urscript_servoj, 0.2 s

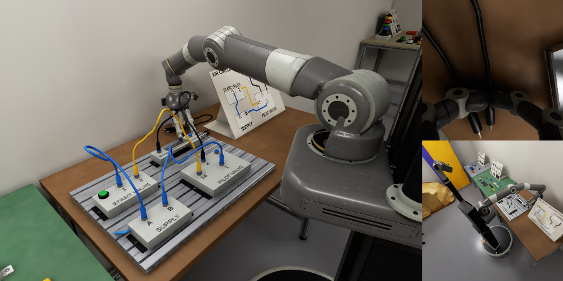R joints 23 77 -21 41 0 85 159, 690 -350 8, -7 11 -99, -73 67 13, 0, tips 0 -16 157, 30 122 160, 0 5 160, -30 120 160. Torso joints 780. Base. Camera 118 617 590, 34 -80 -50, -92 -39 -1
servoj([0.4049, 1.3395, -0.3581, 0.7227, 0.0054, 1.4862, 2.7703])
rq_move(255)
set_thumb([0.000, -0.016, 0.157])
set_index([0.030, 0.122, 0.160])
set_middle([0.000, 0.005, 0.160])
set_ring([-0.030, 0.120, 0.160])
set_torso([0.780])
set_base([0.000, 0.000, 0.0000])

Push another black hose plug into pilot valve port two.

servoj([0.4077, 1.3488, -0.3578, 0.7102, 0.0016, 1.4979, 2.7671])
set_thumb([0.000, -0.001, 0.149])
set_index([0.030, 0.111, 0.168])
set_middle([0.000, -0.017, 0.144])
set_ring([-0.030, 0.112, 0.166])
set_base([0.000, 0.000, 0.0001])
